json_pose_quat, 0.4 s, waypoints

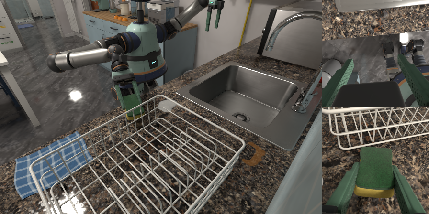R 482 -418 976, 75 -27 -61, -35 -94 -1, 53. L 372 250 1119, -1 0 -100, 0 -100 0, 80. Camera 957 -718 1380, -58 55 -61, 69 72 -1
{"right": {"position": [0.482, -0.418, 0.976], "rotation": [0.074, 0.881, -0.163, 0.438], "gripper": 0.053}, "left": {"position": [0.372, 0.250, 1.119], "rotation": [0.001, 1.000, -0.001, -0.006], "gripper": 0.080}}

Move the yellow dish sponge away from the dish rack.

{"right": {"position": [0.476, -0.455, 0.952], "rotation": [0.081, 0.874, -0.171, 0.448], "gripper": 0.051}}
